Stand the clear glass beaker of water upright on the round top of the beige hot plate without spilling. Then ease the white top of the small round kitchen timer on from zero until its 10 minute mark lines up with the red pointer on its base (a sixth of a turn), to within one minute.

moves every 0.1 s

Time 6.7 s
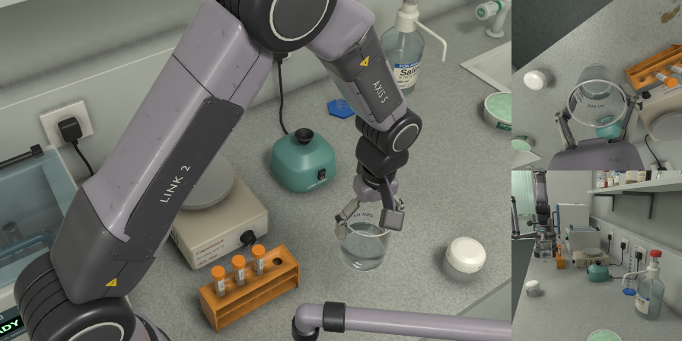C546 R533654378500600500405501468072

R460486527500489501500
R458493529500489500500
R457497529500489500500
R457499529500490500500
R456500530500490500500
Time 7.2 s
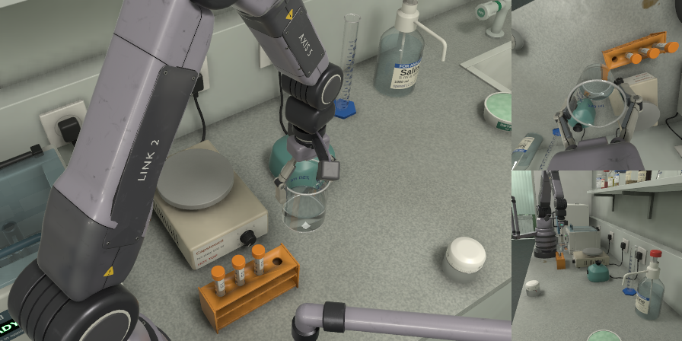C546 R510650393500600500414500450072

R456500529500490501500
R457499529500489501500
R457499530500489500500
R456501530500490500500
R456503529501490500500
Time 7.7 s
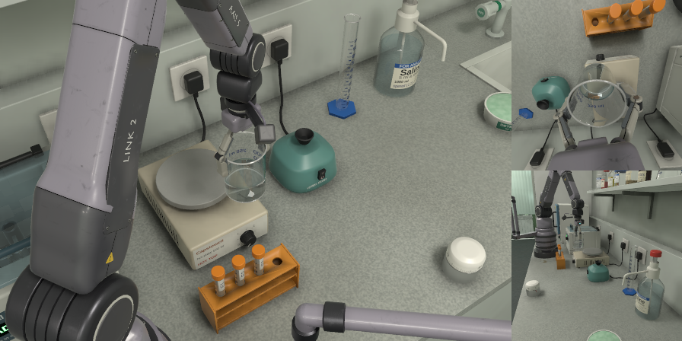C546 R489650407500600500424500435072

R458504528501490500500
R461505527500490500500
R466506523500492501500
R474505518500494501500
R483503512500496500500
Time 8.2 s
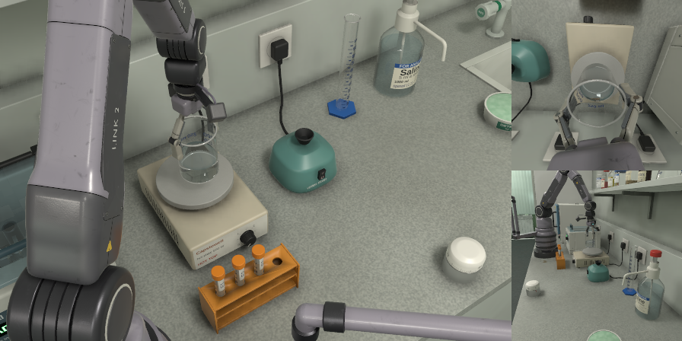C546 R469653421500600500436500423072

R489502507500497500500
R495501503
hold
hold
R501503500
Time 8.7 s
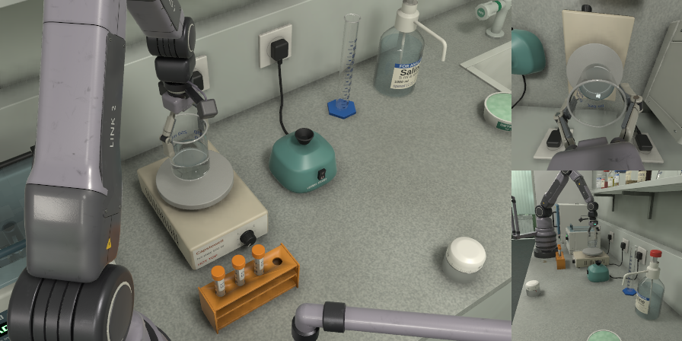C546 R465654423500600500439500421072

R502506501
R502510501
R502512502
R502510501
R501507500
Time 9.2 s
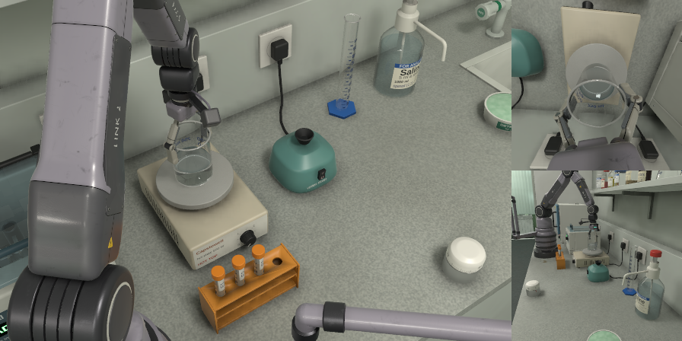C546 R466659424500600500438500421072

R501505500
R500504500
R500503500
hold
hold
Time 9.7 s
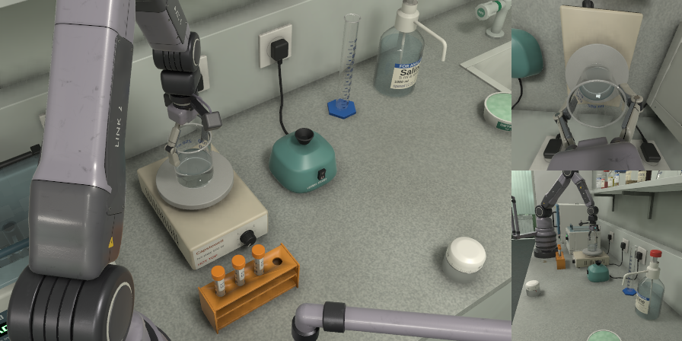C546 R466661424500600500438500421072

hold
R500503500500500500519
hold
hold
hold
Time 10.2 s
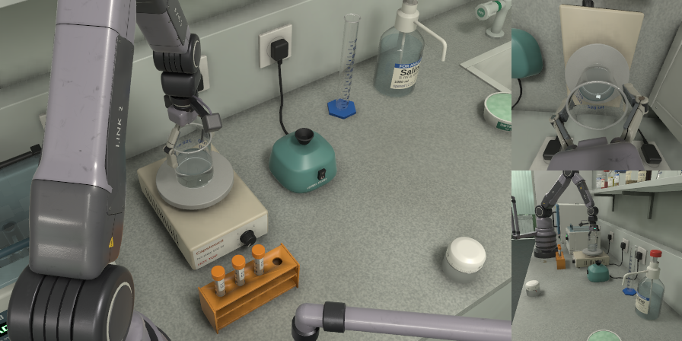C546 R466661424500600500438500421081

hold
hold
hold
hold
R500494500
R500487500
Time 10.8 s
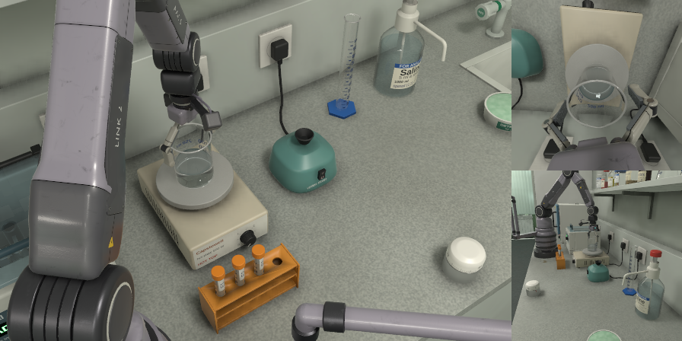C546 R466660424500600500438500421092

R501477500
R504471499
R513475496500498500500
R524485493500497500500
R536495489500495500500
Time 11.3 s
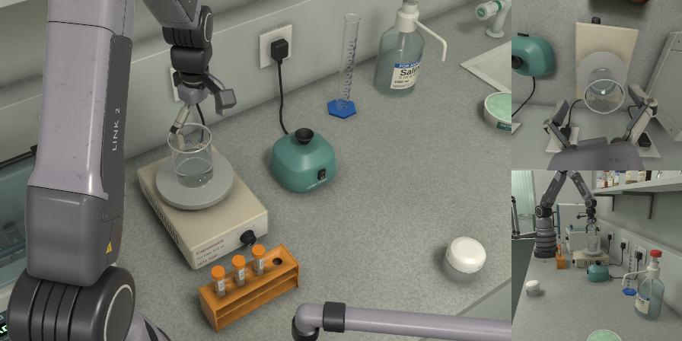C546 R473649422500600500441500419092

R546503486500494500500
R551506484500493500500
R552506484500493500500
R552506484500493499500
R552506484500493499500
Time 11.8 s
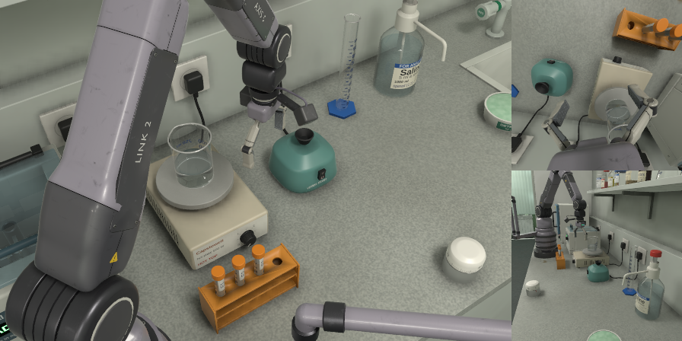C546 R500652413500600500452500412092

R552506484500493500500
R553506484500492500500
R552506484499492500500
R551506484500493499500
R551507484500493499500
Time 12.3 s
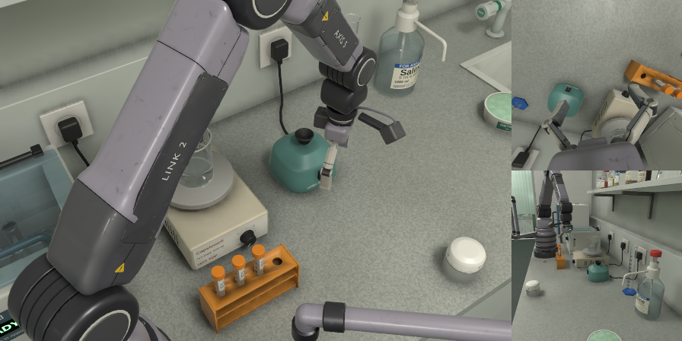C546 R528655405500600500464500407092

R552506484500493500500
R552506484500493500500
R552506484500493499500
R552506484500493499500
R551507484500493500500
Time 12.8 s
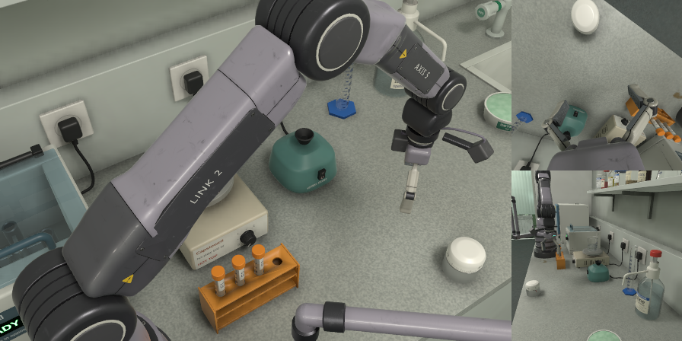C546 R556658396500600500477500403092

R549510485500493500500
R547514486500493500500
R539520488500493499500
R531525490500494499500
R524530492500495500500
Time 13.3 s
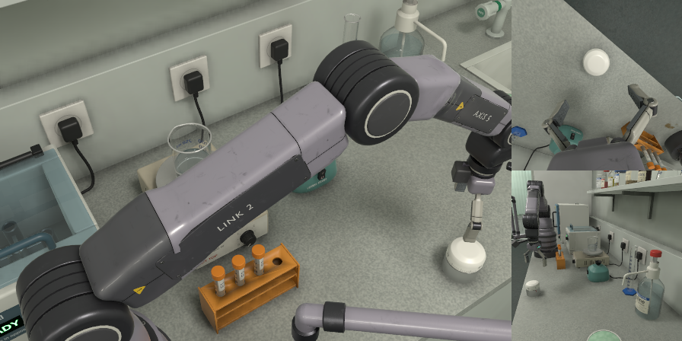C546 R578668390500600500489500401092

R520532493500495500500
R513526496500496500500
R507516498
R503507499500499499500
R501502500
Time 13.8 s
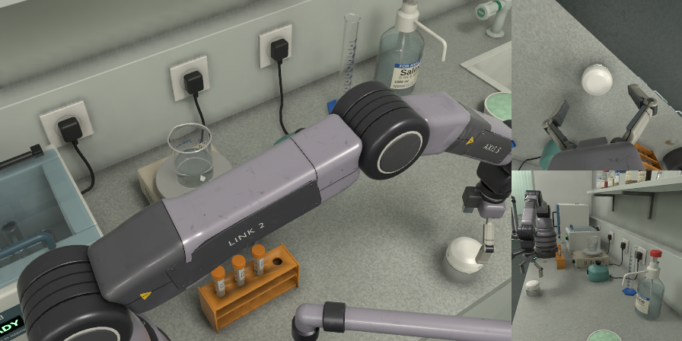C546 R583678388500600500495500400092

hold
hold
hold
R501505500500500500495
R501512499500500500487
R501520498
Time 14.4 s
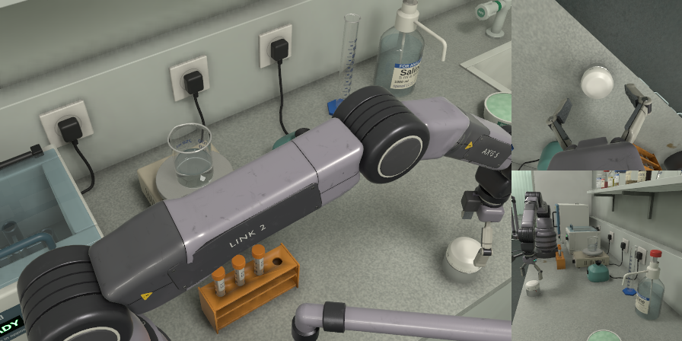C546 R583681388500600500495500400082

R501524499500500500491
R501522499
R500516500
R500509500
hold
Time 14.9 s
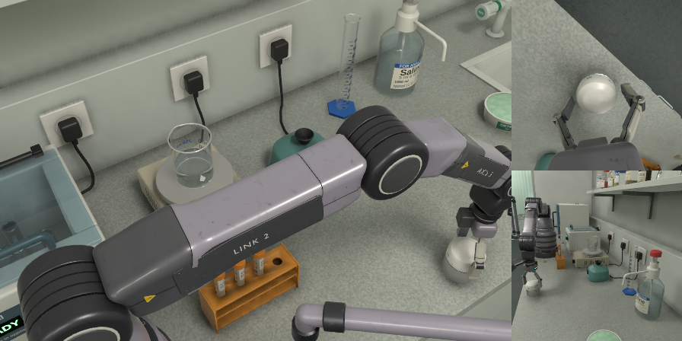C546 R584690388500600500495500400076

hold
R500500500500500500472
hold
hold
hold
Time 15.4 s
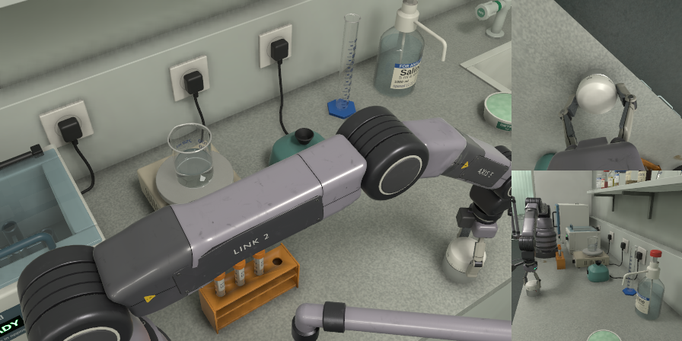C546 R584690388500600500495500400061

hold
hold
hold
hold
R498506499
R497511499500501500500
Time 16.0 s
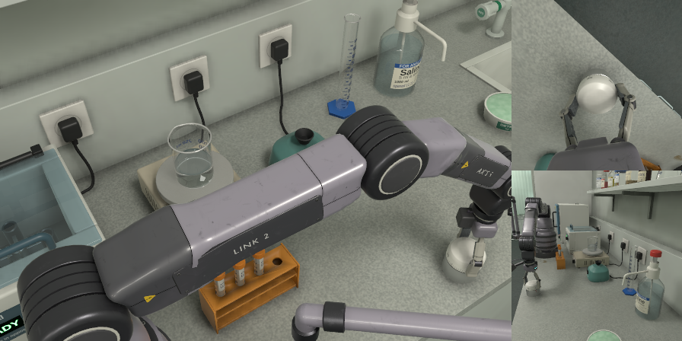C546 R584690388501600500494500400061

R497512499500505501500
R497512499500510501500
R497512499500516501500
R497512499500520501500
R497512499500523501500
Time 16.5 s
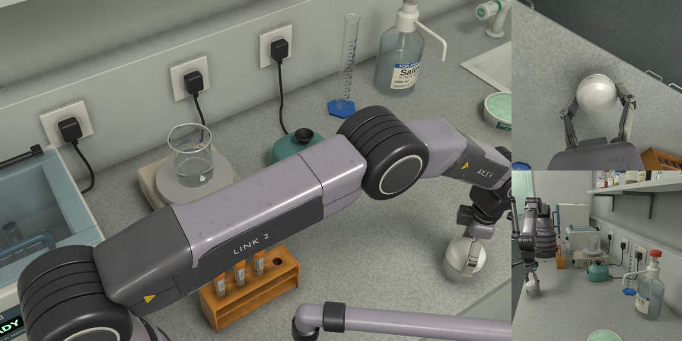C546 R584690388500600500474500404061

R497512499500525501500
R497512499500526501500
R497511499500527501500
R497511499500528500500
R497511499499527500500
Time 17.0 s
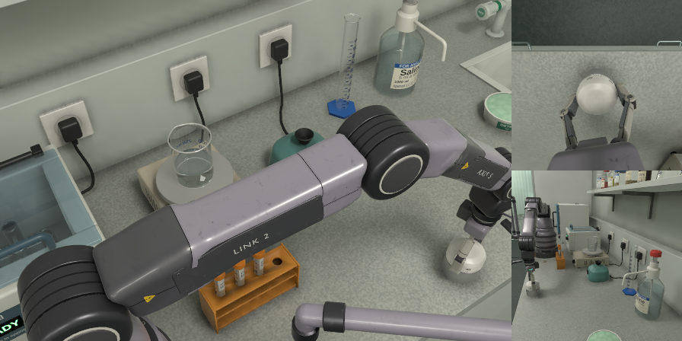C546 R584690387501600500429501430061

R497511499499524501500
R497511499500521501500
R497511499500518501500
R497511500500514501500
R497511500500508501500
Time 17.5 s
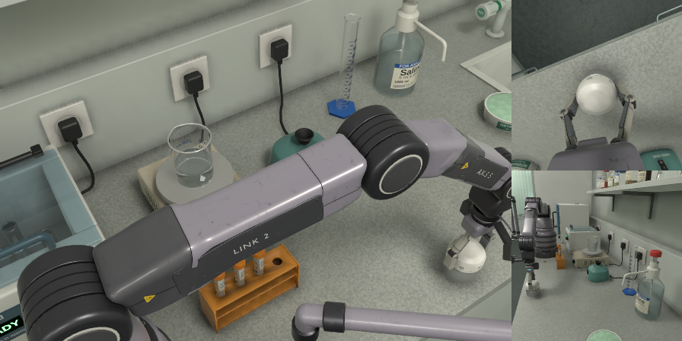C546 R583690387501600500410501456061

hold
hold
R499506500500501501511
R500502500500501501531
R500501500
R500501500500500500500
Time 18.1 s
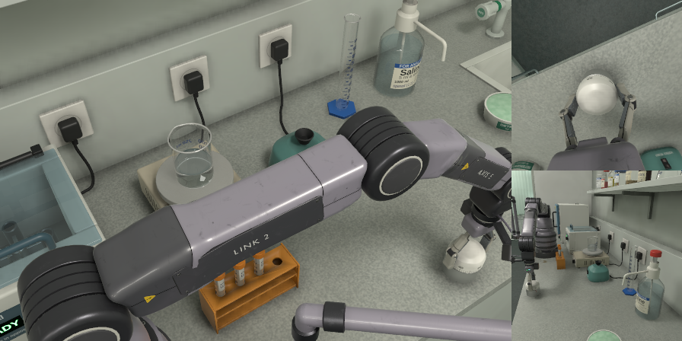C546 R583690387500600500410500457062

hold
hold
hold
hold
hold
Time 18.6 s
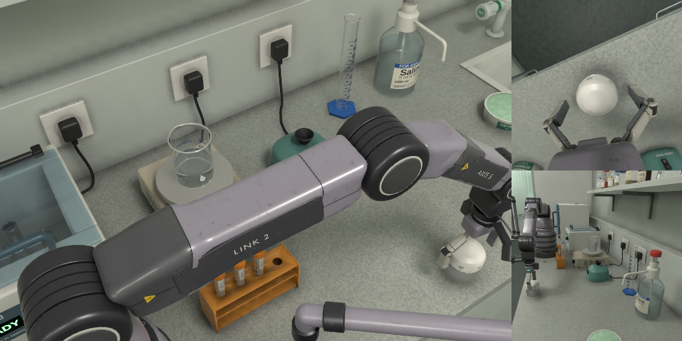C546 R584690387500600500410500457092

R500499500
R500496500500497500500
R500491500500493500500
R500482500500486500500
R500474501500480500500
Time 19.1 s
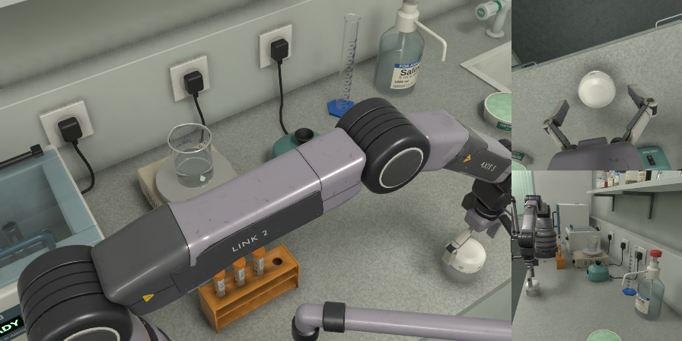C546 R583685387500600500417500444092

R499472506500476500500
R497474511500474500500
R496479515500472500500
R496485518500472500500
R496489522500473500500
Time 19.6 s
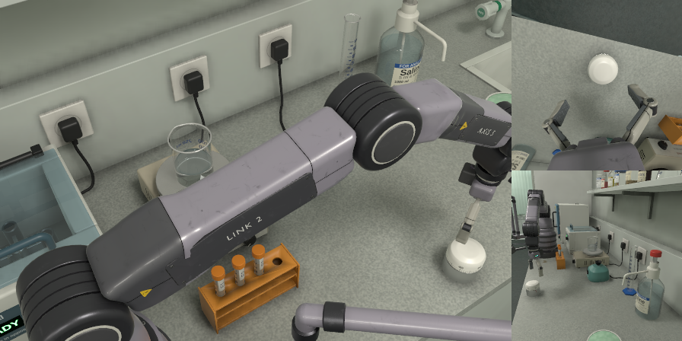C546 R582673395500600500454500411092

R494492525500472500500
R494493525500472500500
R494493526500473500500
R494494524500474500500
R494494522500476500500
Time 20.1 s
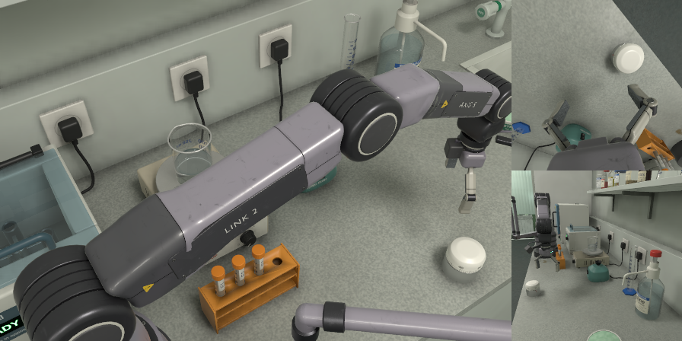C546 R579670408500600500503500400092

R496495517500482500500
R498497510500489500500
R499499505
R499500502500498500500
hold
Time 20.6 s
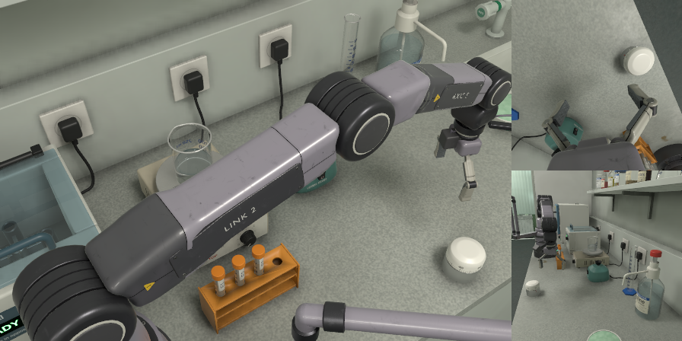C546 R578669412500600500518500402092

R500500500
hold
hold
hold
hold
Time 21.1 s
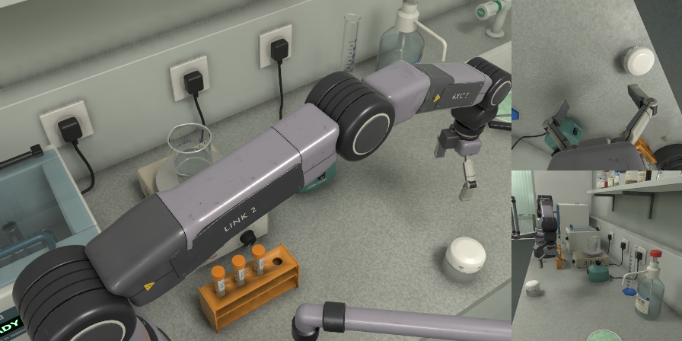C546 R578668412500600500518500402092

hold
hold
hold
hold
hold
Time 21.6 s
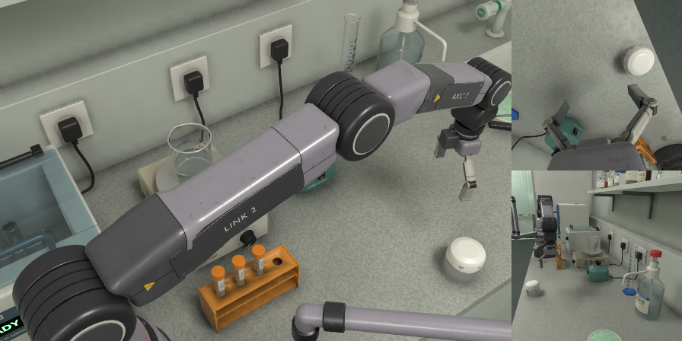C546 R578668412500600500518500402092

hold
hold
hold
hold
hold
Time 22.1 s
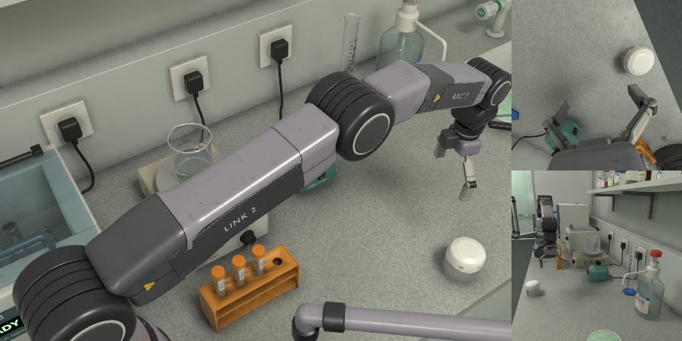C546 R578668412500600500518500402092

done
